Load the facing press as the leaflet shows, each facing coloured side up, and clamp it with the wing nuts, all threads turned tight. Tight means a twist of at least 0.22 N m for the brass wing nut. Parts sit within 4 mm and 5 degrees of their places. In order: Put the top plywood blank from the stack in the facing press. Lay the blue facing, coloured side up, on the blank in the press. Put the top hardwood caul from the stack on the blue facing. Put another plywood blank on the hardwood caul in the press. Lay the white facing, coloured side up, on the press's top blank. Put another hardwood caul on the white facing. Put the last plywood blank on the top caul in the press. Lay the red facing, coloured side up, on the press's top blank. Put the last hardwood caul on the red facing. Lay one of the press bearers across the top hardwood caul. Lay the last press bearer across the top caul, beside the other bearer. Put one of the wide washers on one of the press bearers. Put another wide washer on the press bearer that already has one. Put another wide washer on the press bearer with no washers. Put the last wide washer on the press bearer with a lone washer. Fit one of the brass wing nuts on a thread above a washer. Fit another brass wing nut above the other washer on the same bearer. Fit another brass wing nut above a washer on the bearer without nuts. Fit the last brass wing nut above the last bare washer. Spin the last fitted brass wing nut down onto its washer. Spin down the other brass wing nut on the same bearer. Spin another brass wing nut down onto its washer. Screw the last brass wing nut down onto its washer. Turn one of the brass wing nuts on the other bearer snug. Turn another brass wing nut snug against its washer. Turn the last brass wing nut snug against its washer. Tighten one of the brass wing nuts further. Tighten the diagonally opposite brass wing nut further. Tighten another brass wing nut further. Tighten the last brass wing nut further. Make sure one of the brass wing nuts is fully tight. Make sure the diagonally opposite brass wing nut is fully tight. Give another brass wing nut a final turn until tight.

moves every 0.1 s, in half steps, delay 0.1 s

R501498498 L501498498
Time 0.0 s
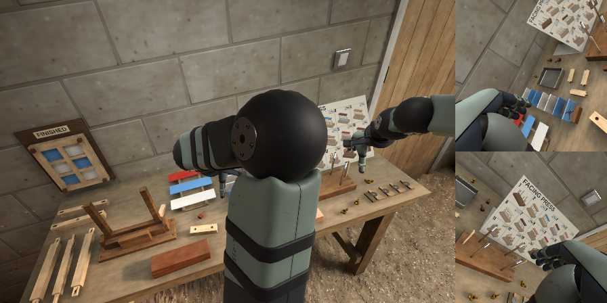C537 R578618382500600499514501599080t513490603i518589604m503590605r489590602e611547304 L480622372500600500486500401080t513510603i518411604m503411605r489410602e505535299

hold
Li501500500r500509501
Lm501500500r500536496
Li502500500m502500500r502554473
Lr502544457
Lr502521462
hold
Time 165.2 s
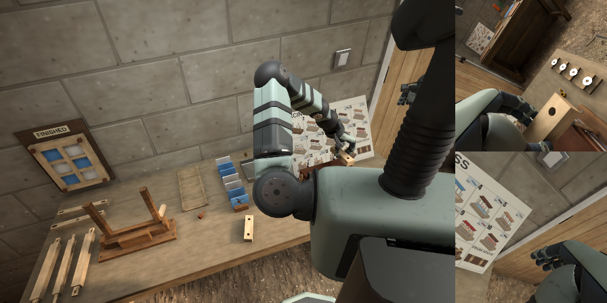C537 R645616440500600500523500597080t513490603i518589604m503590605r489590602e656549351 L591653429498600503404498472024t512480604i520443605m505443605r492464547e518558400

L498498499
L498486499
L498478499
L497470497
L497470495
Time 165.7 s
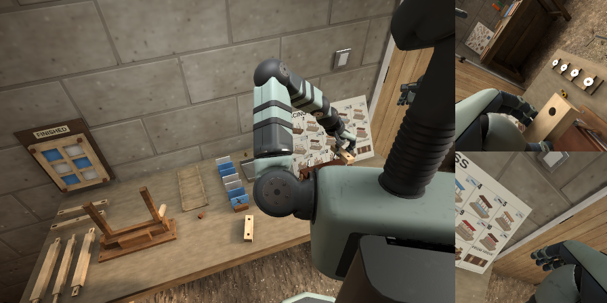C537 R645616441500600500523500597080t513490603i518589604m503590605r489590602e656550351 L591650429497600502404498472025t512480604i520443605m505443605r492464547e518557399

L497470497
L498472499
L500474500
L500484498
hold
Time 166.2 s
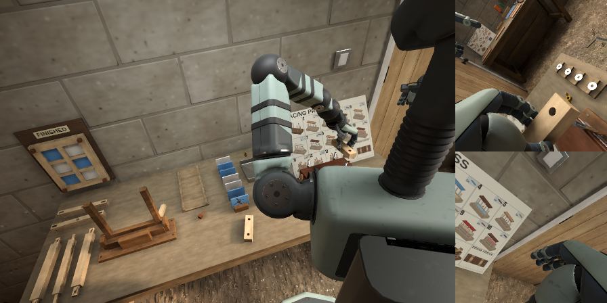C537 R645616441500600500523500597080t513490603i518589604m503590605r489590602e656549351 L591643429497600502404498472025t512480604i520443605m505443605r492464547e516553396

hold
hold
L497514497504500499500
L497528495503500497500
L497532495
L498528499
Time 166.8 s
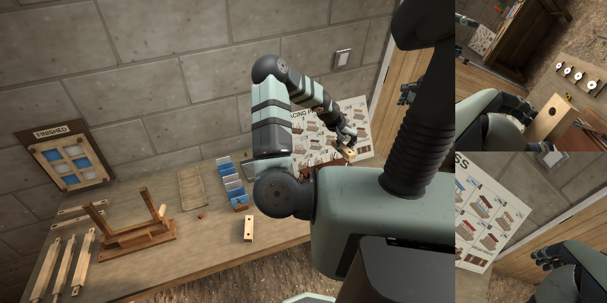C537 R645616441500600500523500597080t513490603i518589604m503590605r489590602e656549351 L591646429498600504404499472025t512480604i520443605m505443605r492464547e516554397

L498522500502500500500
L500516500
L500512500e501516512
L500512500
L498512499
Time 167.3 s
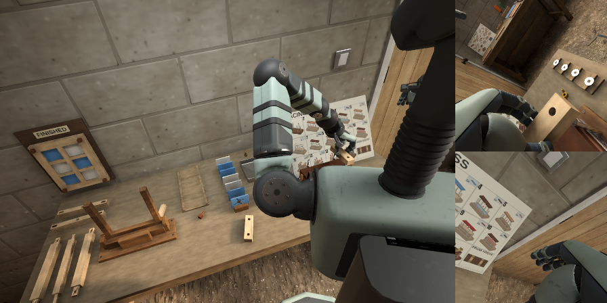C537 R645616441500600500523500597080t513490603i518589604m503590605r489590602e656549351 L591652429498600505404499472025t512480604i520443605m505443605r492464547e517557400

L498512499
hold
L498510499
hold
hold
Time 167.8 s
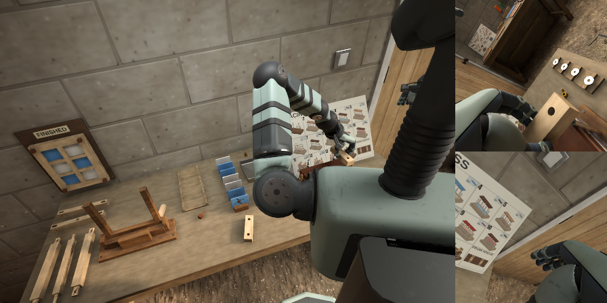C537 R645616441500600500523500597080t513490603i518589604m503590605r489590602e656549351 L591653429499600505404500472024t512480604i520443605m505443605r492464547e517559401

L498498499
L498488499
L498478499
L497470497
L497470495
L499470496
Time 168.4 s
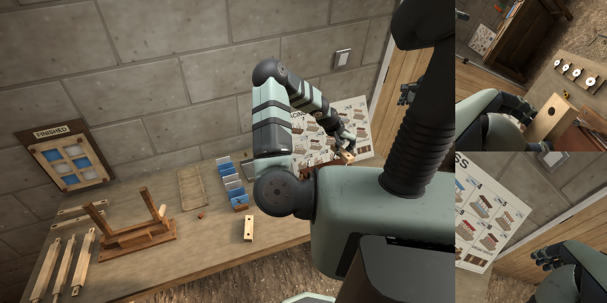C537 R645616441500600500523500597080t513490603i518589604m503590605r489590602e656549351 L591650429498600504404500472025t512480604i520443605m505443605r492464547e516556399

L500472498
L498474499
L498484499
hold
hold
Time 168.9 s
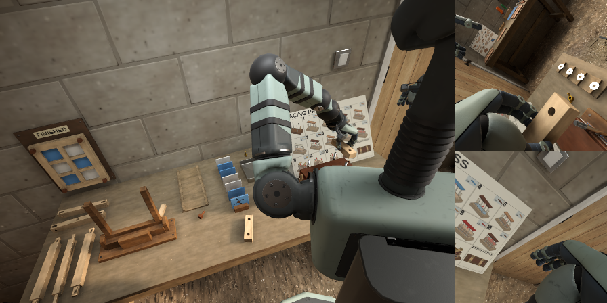C537 R645616441500600500523500597080t513490603i518589604m503590605r489590602e656549351 L591643429498600504404500472025t512480604i520443605m505443605r492464547e515553396

L498514500
L498530500502498500500
L498538500
L498534499
L500524498
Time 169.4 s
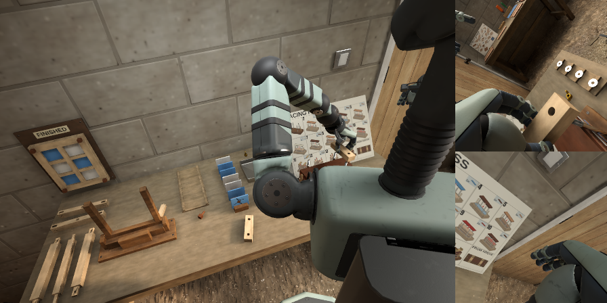C537 R645616441500600500523500597080t513490603i518589604m503590605r489590602e656549351 L591649430498600505404500471025t512480604i520443605m505443605r492464547e516555398

L500514500
L500512500
L500512500
L500512500
L498512499
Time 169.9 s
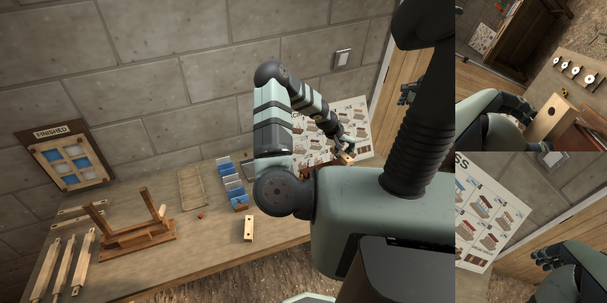C537 R645616441500600500523500597080t513490603i518589604m503590605r489590602e656549351 L591654430498600505404500471025t512480604i520443605m505443605r492464547e518558400

L498508499
hold
hold
Li498508498m500510496
L498500499
L498512499
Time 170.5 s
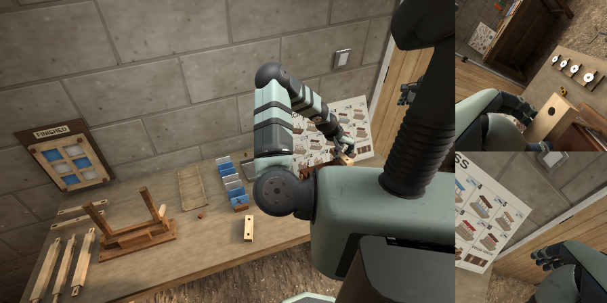C537 R645616441500600500523500597080t513490603i518589604m503590605r489590602e656549351 L591656430498600505404500471025t512480604i520443605m505443605r492464547e518560401

L500524498
L500530498
L500526498
L500514498
L500504498
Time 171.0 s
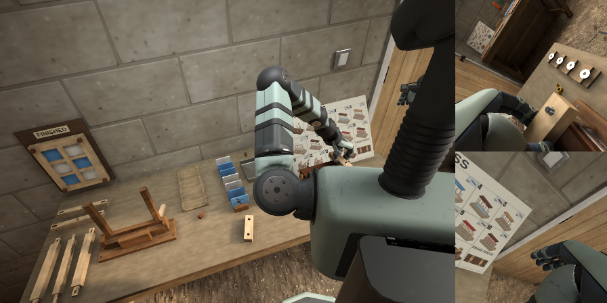C537 R645616441500600500523500597080t513490603i518589604m503590605r489590602e656549351 L591661430498600505404500471025t512480604i519443605m505443605r492464547e520563403

hold
hold
R517500492 Lt501484496i500506499m500507497
R537500485 L498500499t500495499i500502500m500502499
R566502474 Lt500501500i500499500m499500500
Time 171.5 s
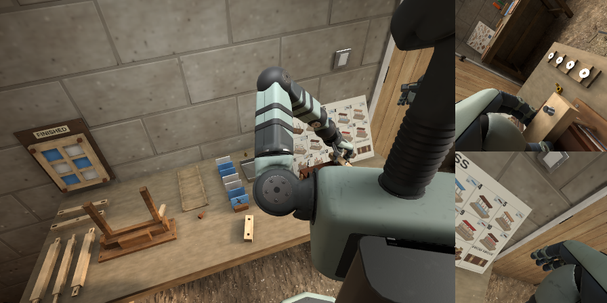C537 R646616440500600500523500597080t513490603i518589604m503590605r489590602e657550350 L591662430498600505404500471025t512480604i519443605m505443605r492464547e520563403

R586502465 L500498498m499500500
R597502460 L500482498t500501500m500499500
R597502460 L495464497i500499500
R580500466 L481450496500502500500t500502500i500497500m501497500
R556498476 L464446494500506500500t500506500i500493500m500493500r500501502
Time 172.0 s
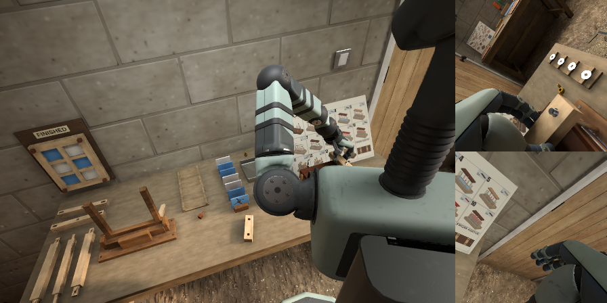C537 R669617432499600500523500597080t513490603i518589604m503590605r489590602e668554339 L591658430498600505404500471029t512483604i519442605m505441605r492464547e519561402

R526498488 L441452496500512498500t500505500r500502505
L424462494498518499500r500502505e422486486
L404472494498526500500i501498500m500498500r500501505
L391480493498534500500r500500504
L395486490496536499500r500500503
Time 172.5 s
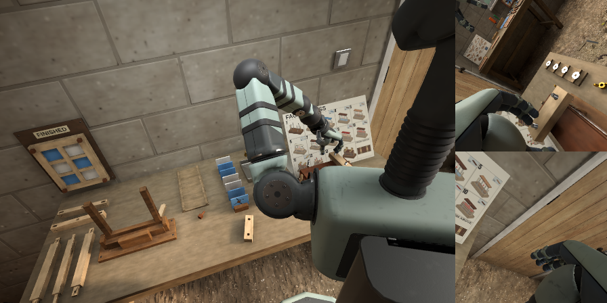C537 R676617429500600500523500597080t513490603i518589604m503590605r489590602e671555336 L575647429499600505401500484040t512488604i519435605m505434605r492466552e502555397

L401492491496536501500r500500502
L399498491496536501500
L395504492496536501500
L395514492498534500500
L404522492499528502500
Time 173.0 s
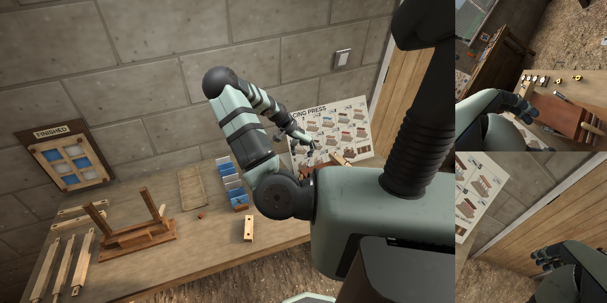C537 R676618429500600500523500597080t513490603i518589604m503590605r489590602e671555336 L548646426501600501402500518041t512488604i520434605m505434605r492466555e484555390

L420532495499522502500
L441540496498516500500
L464546496
L481542498500502502500
L491526498
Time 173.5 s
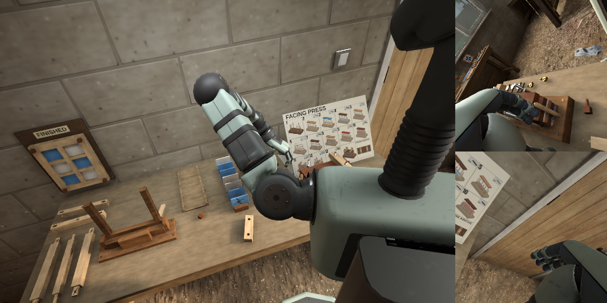C537 R676617429500600500523500597080t513490603i518589604m503590605r489590602e671555336 L529655425501600500406501535041t512488604i520434605m505434605r492466555e479559390

hold
hold
hold
hold
hold
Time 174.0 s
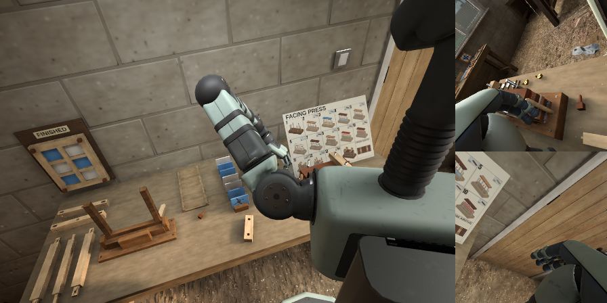C537 R676617429500600500523500597080t513490603i518589604m503590605r489590602e671555336 L528659425500600500406500535041t512488604i520434605m505434605r492466555e479560392

L500500500
R501498498 L502500500
hold
hold
hold
B496500505
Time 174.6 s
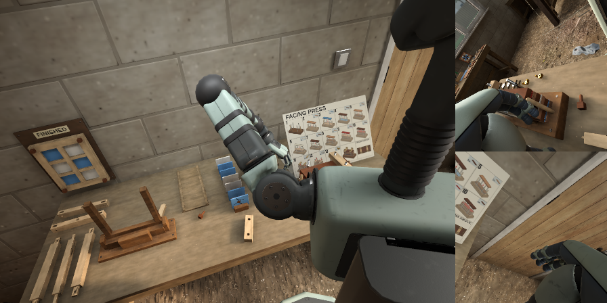C537 R677617429500600500523500597080t513490603i518589604m503590605r489590602e671555336 L528659425500600500406499535041t512488604i520434605m505434605r492466555e480560392

B485501518
R497498495 B470502536
B456502551
L490494486501500498500 B448502560
B447502562
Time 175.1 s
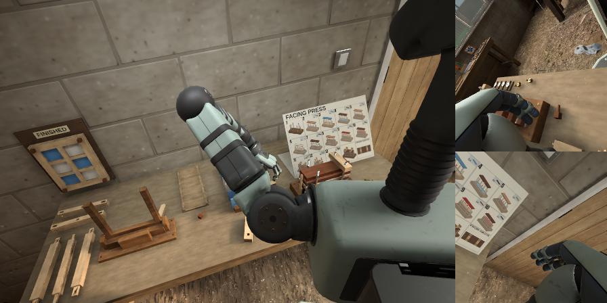C537 R659618429500600500511500599080t513490603i518589604m503590605r489590602e666555335 L512659407499600500403499524041t512488604i520434605m505434605r492466555e469560373

B453502555
B464501543
B479501526
L506502509
hold
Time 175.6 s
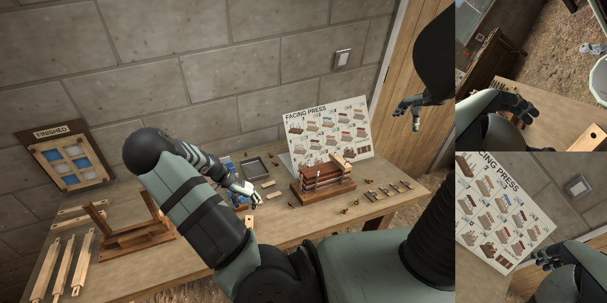C537 R634617422500600500496500600080t513490603i518589604m503590605r489590602e654555333 L492659378500600500400500508041t512488604i520434605m505434605r492466555e455561335

hold
hold
hold
hold
hold
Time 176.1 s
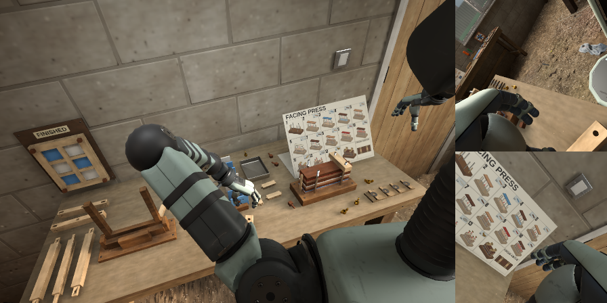C537 R635617424500600500496500600080t513490603i518589604m503590605r489590602e654555333 L493659380500600500400500509041t512488604i520434605m505434605r492466555e455560335

hold
hold
hold
L501512498
L501528498
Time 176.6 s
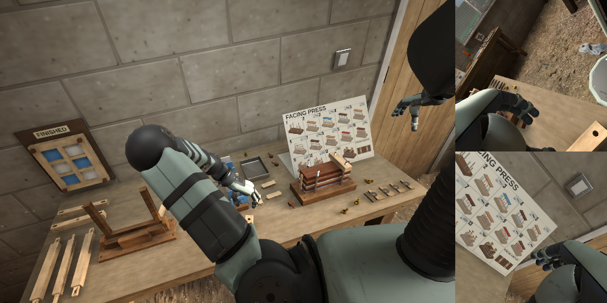C537 R635618424500600500496500600080t513490603i518589604m503590605r489590602e654555333 L493659380500600500400500509041t512488604i520434605m505434605r492466555e455560335

L501552498500502500500
L502568500
L500576502500502500500
L502572500
L501554498
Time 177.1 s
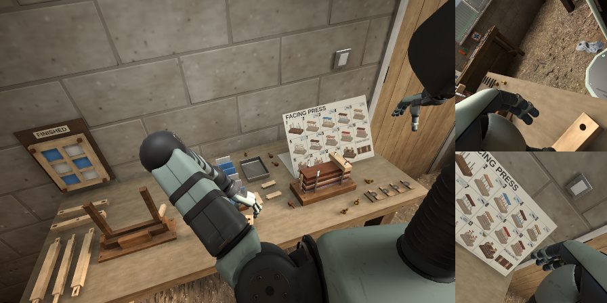C537 R635618424500600500496500600080t513490603i518589604m503590605r489590602e654555333 L493675380500600499401500510041t512488604i520434605m505434605r492466555e456569343

L500534498502500500500
L500516498
hold
hold
hold
L500512498
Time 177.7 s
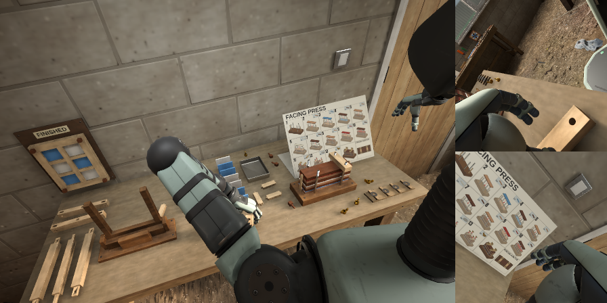C537 R635617424500600500496500600080t513490603i518589604m503590605r489590602e654555332 L493682380500600500401500510041t512488604i520434605m505434605r492466555e456575347

L500528498
L500540498
L500542498
L500534500
L500524498
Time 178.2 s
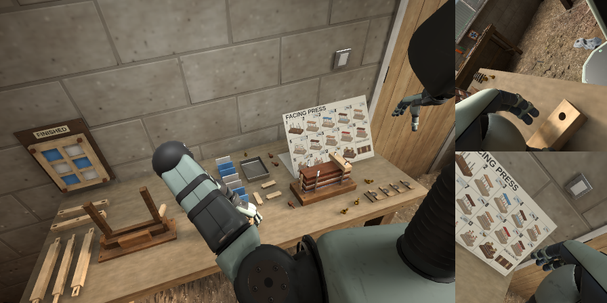C537 R635618424500600500496500600080t513490603i518589604m503590605r489590602e654555333 L493690380500600500401500510041t512488604i520434605m505434605r492466555e457581350

L500512498
hold
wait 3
Lt500498500i500502500m500501500
Lt500495500i500505500m500505500
hold
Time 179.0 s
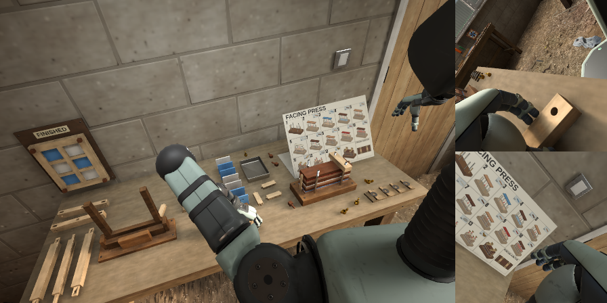C537 R635618424500600500496500600080t513490603i518589604m503590605r489590602e654555332 L493693380500600500401500510040t512487604i520435605m505434605r492466555e457583351

Lt500495500i500505500m500505500
Lt500496500i500505500m500505500
Lt500496500m500505500
Lt500496500i500505500m500505500
Li500501500m500501500
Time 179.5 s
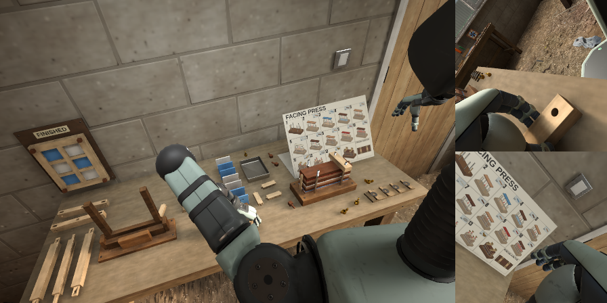C537 R635618424500600500496500600080t513490603i518589604m503590605r489590602e654555332 L493693380500600500401500510027t512482605i520442605m505442605r492466555e457583351

Lt501489498i499504499m500504499r500500499
Lt502481495i499507498m500507497r500500497
Lt502480494i499509497m500509496
Lt502479494i499511497m499511496
Lr500500498
Lr500500498
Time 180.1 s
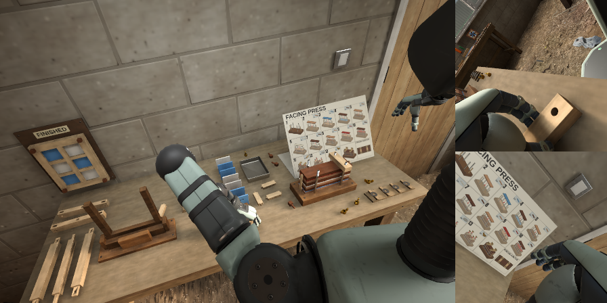C537 R635618424500600500496500600080t513490603i518589604m503590605r489590602e654555333 L493693380500600500401500510025t513480604i520443605m506442605r492466552e457583351

Lr500500498
L500496498
L500482498r500500498
L504464501
L521448509
L540438519500496500500r500499499e511466493
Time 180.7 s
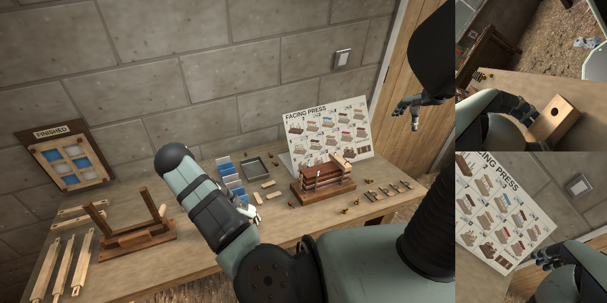C537 R635618424500600500496500600080t513490603i518589604m503590605r489590602e654555332 L493689380500600500401500510025t513480605i520443605m505443605r492466549e457581350

L561430532500492500500e518466498
L578424543500488500500
L587424547500486500500
L592428548500484500500r500499499
L592430550500482500500
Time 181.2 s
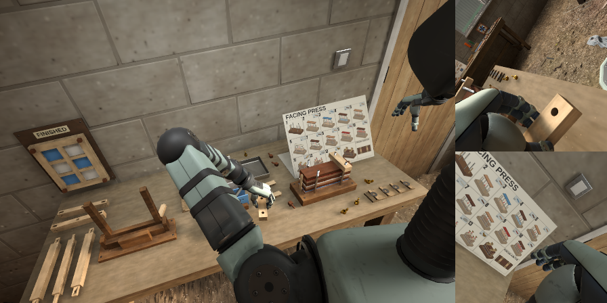C537 R635617424500600500496500600080t513490603i518589604m503590605r489590602e654555333 L510671390500600500400500502025t513480605i520443605m505443605r492465548e463571350

L593432552500480500500
L593432552500480502500
L592434550500480500500
L592434550500482500500
L593436552500482500500
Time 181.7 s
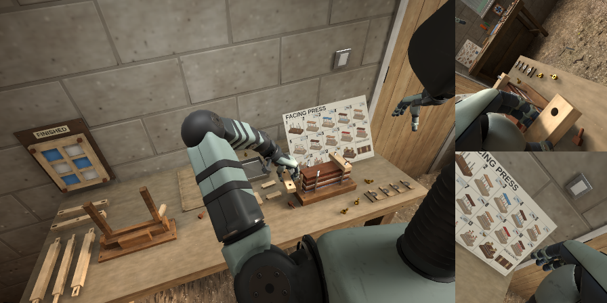C537 R635618424500600500496500600080t513490603i518589604m503590605r489590602e654555332 L535654405499600500401499485024t513480605i520443605m505443605r492464547e477565354

L592442550502486500500
L587452547502488500500
L571468538
L550486527500496500500
L526508514
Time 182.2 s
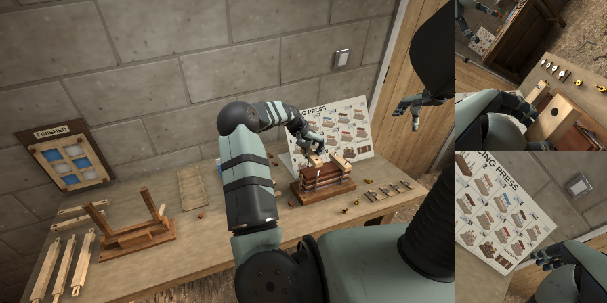C537 R635618424500600500496500600080t513490603i518589604m503590605r489590602e654555332 L558640419499600500404499473024t513480605i520443605m505443605r492464547e496565358

L507520504
L498516500
L497504497502500500500
hold
Lt501479494r500499499
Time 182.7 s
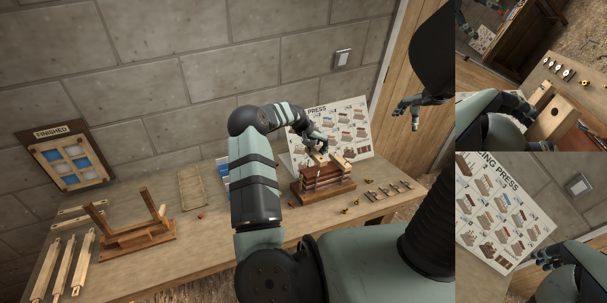C537 R635618424500600500496500600080t513490603i518589604m503590605r489590602e654555332 L562643421499600500404499472024t513480605i520443605m505443605r492464547e500568360

L498498499
hold
L496508499
L494524499500498500500
L494534499
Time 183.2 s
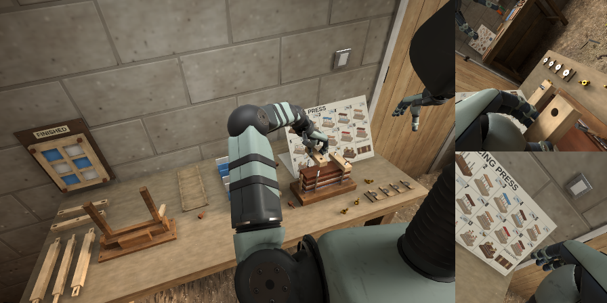C537 R635618424500600500496500600080t513490603i518589604m503590605r489590602e654555332 L562644421499600500404499472024t512480605i520443605m505443605r492463546e500568361

L496534499
L498528499
L498520499
L500512498
L500510498
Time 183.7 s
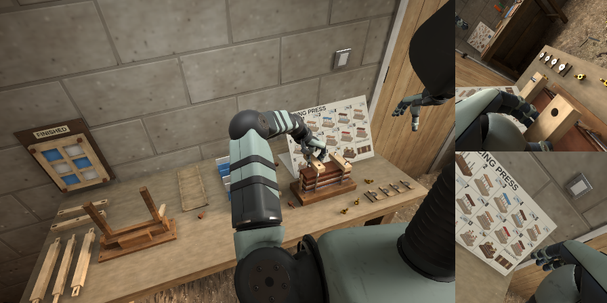C537 R635618424500600500496500600080t513490603i518589604m503590605r489590602e654555332 L561652422499600500404499471024t512480605i520443605m505443605r492463546e500572362

L500512498
L498514499e496520507
L498510499e496518507
Le499510504
hold
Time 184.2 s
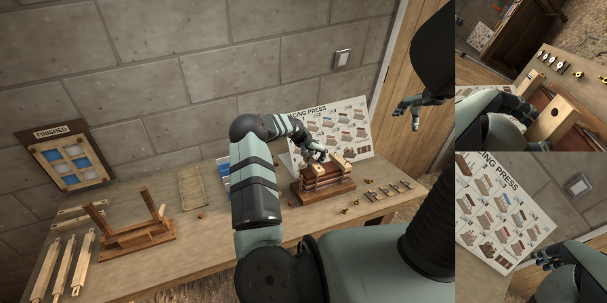C537 R635618424500600500496500600080t513490603i518589604m503590605r489590602e654555332 L561655422499600500404499472024t512480605i520443605m505443605r492463546e499575364

hold
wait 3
L495498497
hold
hold
hold
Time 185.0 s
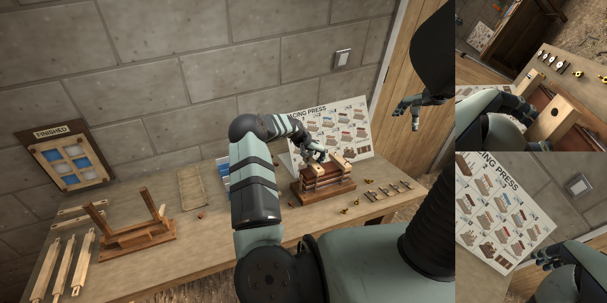C537 R635618424500600500496500600080t513490603i518589604m503590605r489590602e654555332 L561655422499600500404499471024t512480605i520443605m505443605r492463546e499575364

L497510497
L497522497
L497528497
L498524499
L498514499
L497506497
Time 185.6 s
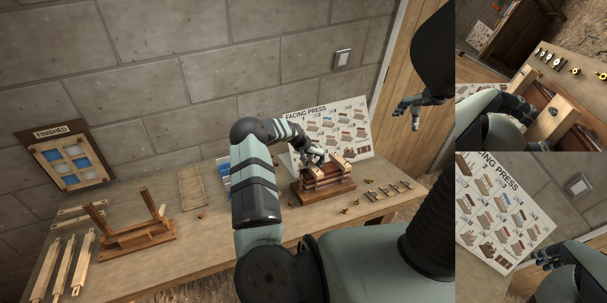C537 R635618424500600500496500600080t513490603i518589604m503590605r489590602e654555332 L561660422499600500404499471024t512480605i520443605m505443605r492463546e500578365

hold
hold
hold
Ri499500500m500494500r500499500
Ri497500500m500472495r500483501
Ri496500500m501453477r501456489
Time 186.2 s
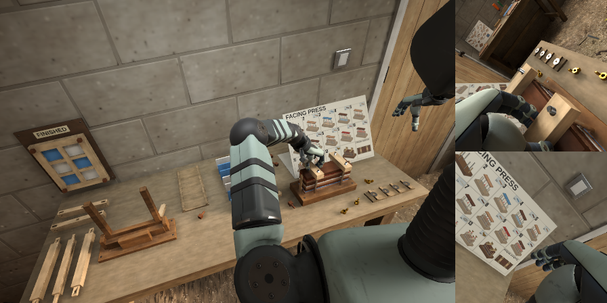C537 R635618424500600500496500600080t513490603i517589604m503586605r489589602e654555333 L561661422499600500404499471024t512480605i520443605m505443605r492463546e500579365

Ri496500500m502457464r502447464
Rm502476467r502464455
Rr501487468
Rm500498493
Rm500499495r500500495
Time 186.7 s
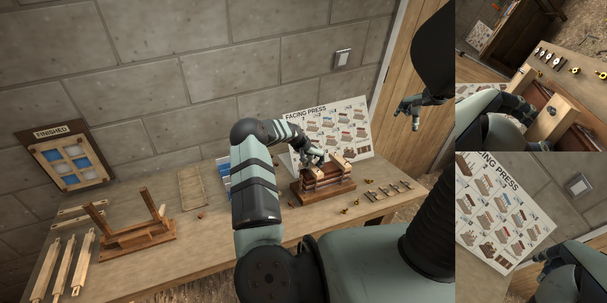C537 R635618424500600500496500600060t513489603i513588604m505537567r491533560e654555333 L561661422499600500404499471024t512480605i520443605m505443605r492463546e500579365

R497502497t500501501i500498501 Lt501484496i498508498m500508497
R494516493t500505501i500495501m500500497 L497502497t500495499i499503499m500503499
R491536490500498500500t500508501i500492498 L497500497t500501500i501500500m500499500
R486564485500494500500t500510497i500490493 Li501499500
R481588480500492500500t500510494i500490489 L497498497t500501500m500499500
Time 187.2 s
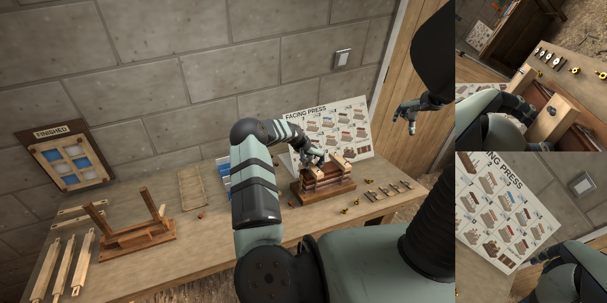C537 R634623423500600500495500600051t513494604i513580604m505536562r491533556e655556333 L561661422499600500404499471027t512482605i520442605m505441605r492463546e500578365

R475606473500488500500t500507494i500491489 L495484497i500499500
R473614472502484500500i500491493 L493468498t500503500i500497500m500497500
R472620470500482500500i501491496 L478456495t500506500i499493500m500493500r500501503
R472622470500482500500t499495491i501491499e516560531 L457452494500498498500i499493500r500502505
R473622472500484500500t499500488i501495500 L431454494500496498500i499496500r500502506
